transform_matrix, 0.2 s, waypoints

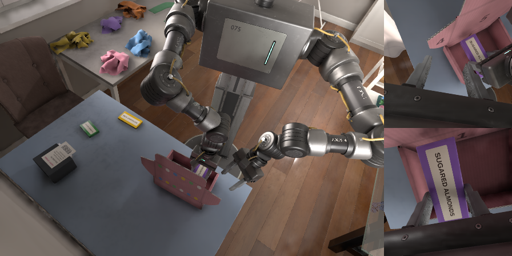R 462 -25 110, 20 -4 -98, -16 -99 1, 54. L 512 85 230, 36 -42 -84, -76 -65 0, 56. Base. Camera 935 3 1016, -60 -12 -79, -32 94 10
right matrix: 0.966 -0.161 0.204 0.462 -0.156 -0.987 -0.040 -0.025 0.208 0.007 -0.978 0.110; gripper: 0.054
left matrix: 0.541 -0.762 0.356 0.512 -0.636 -0.648 -0.419 0.085 0.550 0.001 -0.835 0.230; gripper: 0.056
base: 0.000 0.000 0.000

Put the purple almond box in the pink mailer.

right matrix: 0.965 -0.161 0.206 0.462 -0.157 -0.987 -0.036 -0.027 0.209 0.002 -0.978 0.111; gripper: 0.052
left matrix: 0.541 -0.762 0.356 0.512 -0.637 -0.648 -0.419 0.084 0.549 0.000 -0.836 0.230
